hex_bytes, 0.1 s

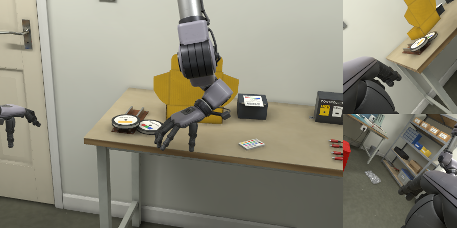R 35 674 1295, -27 95 -15, -83 -31 -45, 96, tips 15 -12 123, 26 105 124, 5 106 125, -16 106 122, -40 102 103. L -476 675 1372, 16 95 26, -51 31 -81, 96, tips 15 12 123, 26 -105 124, 5 -106 125, -16 -106 122, -40 -102 103. Base. Camera 777, 1 40 92, 100 -3 0

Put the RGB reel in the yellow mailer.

8008008008008008000008008008008008008008008008008008008008008008008008008008008008000008008008008008008008008008008008008008008008008B3758800
